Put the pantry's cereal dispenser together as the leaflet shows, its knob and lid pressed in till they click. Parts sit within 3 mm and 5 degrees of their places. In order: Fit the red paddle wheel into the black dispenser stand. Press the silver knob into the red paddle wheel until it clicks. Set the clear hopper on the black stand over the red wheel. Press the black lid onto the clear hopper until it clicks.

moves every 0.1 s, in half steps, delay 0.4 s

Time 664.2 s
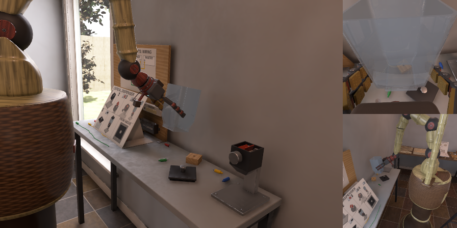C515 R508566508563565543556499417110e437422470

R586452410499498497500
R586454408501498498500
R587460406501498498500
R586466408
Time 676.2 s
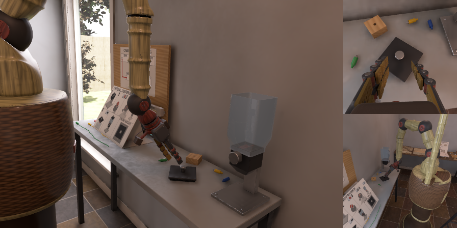C515 R507607482548582531554500416052e460447459

R520526516500502500500
R527536520
R527536518
R521532514
R514522509
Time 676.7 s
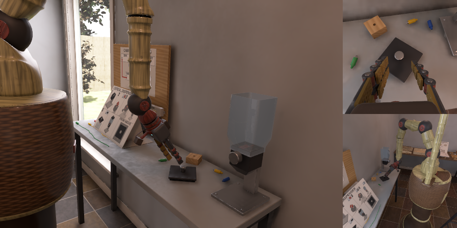C515 R508608482549582531554500416052e461448459

R511516506
R508512503
R504504501
hold
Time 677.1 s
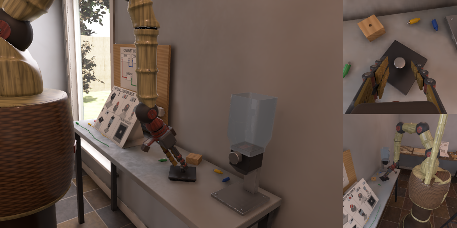C515 R514616487548582530553500415052e465456463

hold
R498498499500500500460
R498498499500500500460
R499496497500500500460
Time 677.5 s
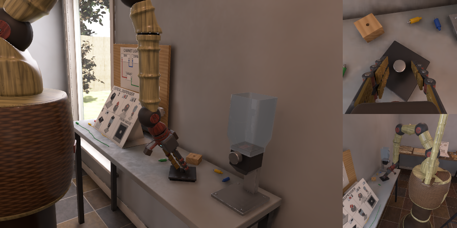C515 R516619488549582530553500415052e466460464

R499496497
hold
R498498499501500498460
R498498499501500498460
hold
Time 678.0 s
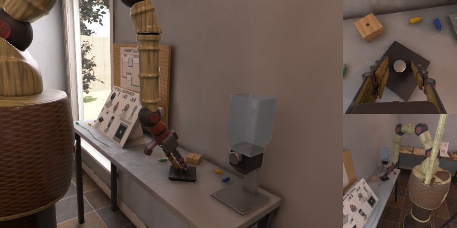C515 R516619488549582530553500415051e466460464

hold
hold
hold
hold
